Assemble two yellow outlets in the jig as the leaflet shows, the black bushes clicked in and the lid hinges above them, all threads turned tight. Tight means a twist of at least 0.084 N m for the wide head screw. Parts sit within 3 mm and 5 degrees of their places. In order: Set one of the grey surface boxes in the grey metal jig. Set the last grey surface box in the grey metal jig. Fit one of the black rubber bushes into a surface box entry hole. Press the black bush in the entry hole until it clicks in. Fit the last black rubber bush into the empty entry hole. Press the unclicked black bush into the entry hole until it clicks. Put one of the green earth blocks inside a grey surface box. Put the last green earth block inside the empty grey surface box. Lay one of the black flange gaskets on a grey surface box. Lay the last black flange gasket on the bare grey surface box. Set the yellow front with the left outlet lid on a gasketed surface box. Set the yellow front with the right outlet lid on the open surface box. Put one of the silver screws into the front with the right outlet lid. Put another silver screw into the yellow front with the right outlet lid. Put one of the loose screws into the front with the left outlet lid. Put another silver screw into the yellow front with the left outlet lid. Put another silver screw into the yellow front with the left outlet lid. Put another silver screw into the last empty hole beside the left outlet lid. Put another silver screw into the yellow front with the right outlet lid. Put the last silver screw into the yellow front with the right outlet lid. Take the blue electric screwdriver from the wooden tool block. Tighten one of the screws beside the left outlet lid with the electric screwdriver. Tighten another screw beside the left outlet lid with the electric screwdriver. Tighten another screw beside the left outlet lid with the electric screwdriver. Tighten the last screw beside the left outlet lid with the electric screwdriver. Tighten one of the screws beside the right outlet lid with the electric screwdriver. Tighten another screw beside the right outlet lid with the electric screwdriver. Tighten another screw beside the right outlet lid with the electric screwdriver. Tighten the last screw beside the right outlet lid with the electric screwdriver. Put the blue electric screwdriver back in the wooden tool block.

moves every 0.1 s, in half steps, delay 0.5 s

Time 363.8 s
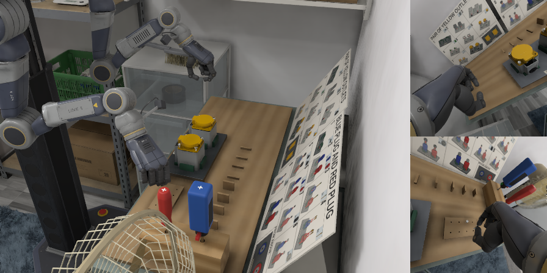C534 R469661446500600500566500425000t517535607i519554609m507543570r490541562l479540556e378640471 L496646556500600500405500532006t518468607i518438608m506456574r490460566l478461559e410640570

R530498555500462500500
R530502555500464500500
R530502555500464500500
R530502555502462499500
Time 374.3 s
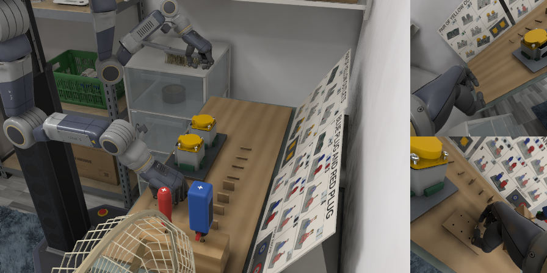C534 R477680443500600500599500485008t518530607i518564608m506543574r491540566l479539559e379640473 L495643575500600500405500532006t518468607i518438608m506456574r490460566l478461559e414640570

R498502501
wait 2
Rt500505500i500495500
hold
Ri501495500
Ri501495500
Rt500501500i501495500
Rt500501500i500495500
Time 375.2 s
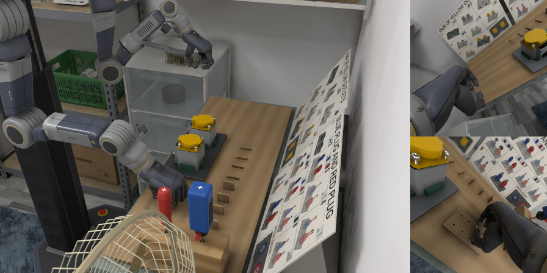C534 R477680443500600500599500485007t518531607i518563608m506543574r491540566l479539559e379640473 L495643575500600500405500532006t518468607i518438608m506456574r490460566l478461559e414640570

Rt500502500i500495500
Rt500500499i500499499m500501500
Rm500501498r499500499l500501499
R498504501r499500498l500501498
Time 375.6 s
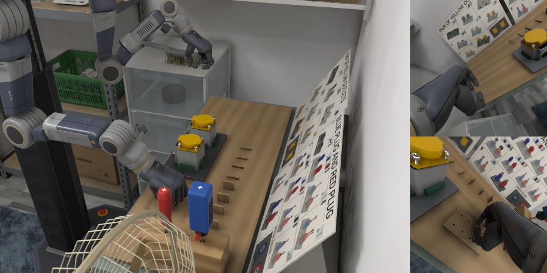C534 R477680443500600500599500485000t518535607i519556608m506543574r491540566l479539559e379640473 L495643575500600500405500532006t518468607i518438608m506456574r490460566l478461559e414640570

Rt500502499i500498499m500500498
Rm500500498r500501498
Rl501500499
R498496501t500501500
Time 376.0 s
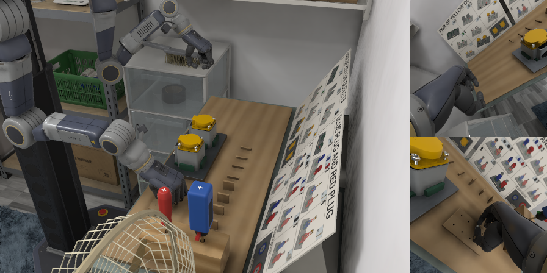C534 R477680443500600500599500485000t517535606i519555608m506544573r490540565l479539559e379640473 L495643575500600500405500532006t518468607i518438608m506456574r490460566l478461559e414640570

R498486501
R500470500
R500454500
R498434501
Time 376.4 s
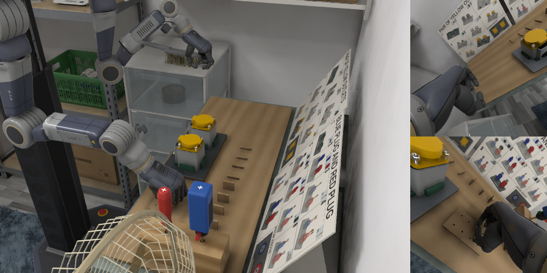C534 R477680443500600500599500485000t517535606i519555608m506544571r490541563l478540557e379640473 L495643575500600500405500532006t518468607i518438608m506456574r490460566l478461559e414640570

R498416501
R501408508500502500500
R503410522501506502500
R508428546501514502500
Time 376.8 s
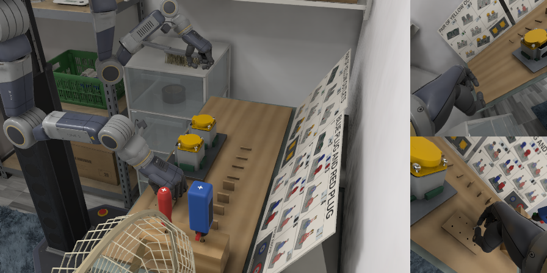C534 R477674443500600500599500485000t517535607i519554608m506544570r490541563l479540557e380640472 L495643575500600500405500532006t518468607i518438608m506456574r490460566l478461559e414640570

R515456573500522500500
R519480591500528500500
R518492597500530500500
R518500597501530502500
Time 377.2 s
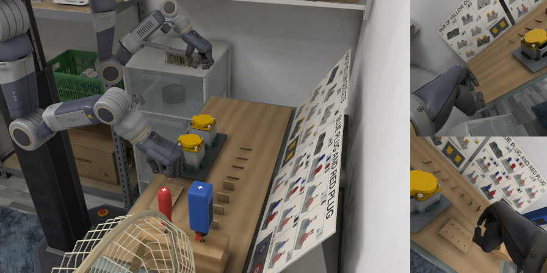C534 R477652447500600500598500481000t517535607i519554608m506544570r490541563l479540557e386640469 L495643575500600500405500532006t518468607i518438608m506456574r490460566l478461559e414640570

R520504596501530502500
R520504596500530500500
R518504597502530499500
R518508595502530499500
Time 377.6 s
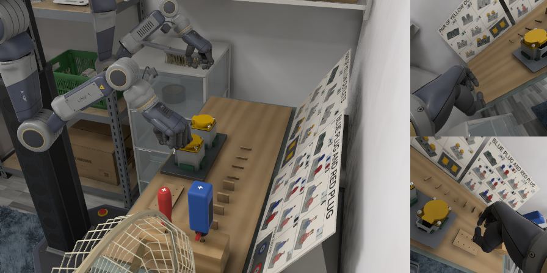C534 R481647464500600500593500464000t517535607i519554608m506544570r490541563l479540557e391640469 L495643575500600500405500532006t518468607i518438608m506456574r490460566l478461559e414640570

R520514594500530500500
R518522589500528500500
R514528577502526499500
R509530554502518499500t500502499i500499500
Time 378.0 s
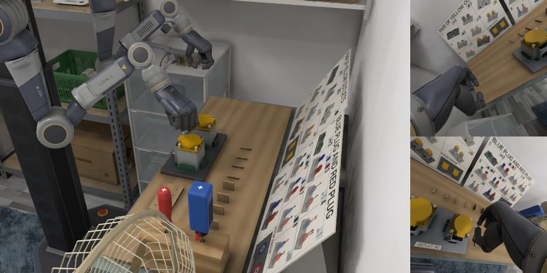C534 R486648485500600500582500443000t517535607i519554608m506544570r490541563l479540557e403638471 L495643575500600500405500532006t518468607i518438608m506456574r490460566l478461559e414640570

R504530524502508499500
R499526504
R497516499
R497508499500500500500
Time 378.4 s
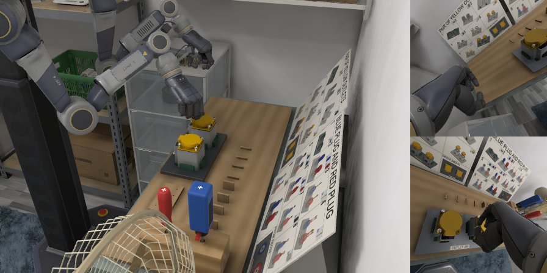C534 R490652505500600499568500427000t517535607i519554608m506544570r490541563l479540557e415633480 L495643575500600500405500532006t518468607i518438608m506456574r490460566l478461559e414640570

hold
R498502501
hold
hold
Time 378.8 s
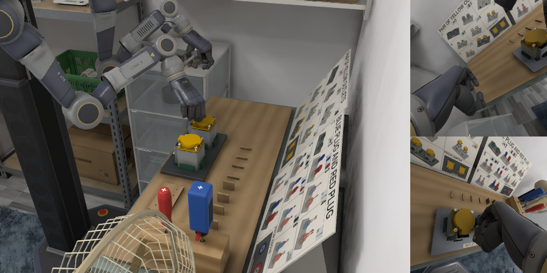C534 R491657508500600500566500424000t517535606i519554608m506544570r490541563l479540557e415632481 L495643575500600500405500532006t518468607i518438608m506456574r490460566l478461559e414640570

hold
hold
hold
R497500497
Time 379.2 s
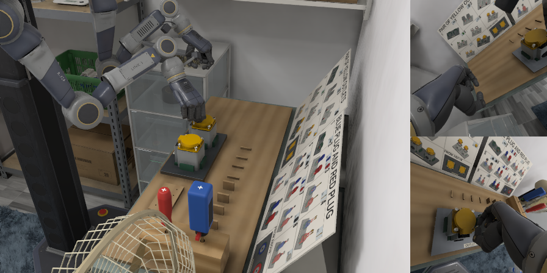C534 R491657509500600500565500424000t517535606i519555608m506544570r490541563l479540557e416632481 L495643575500600500405500532006t518468607i518438608m506456574r490460566l478461559e414640570

hold
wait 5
R498506501491500499500
R496510501485500499500
R497510503489500499500
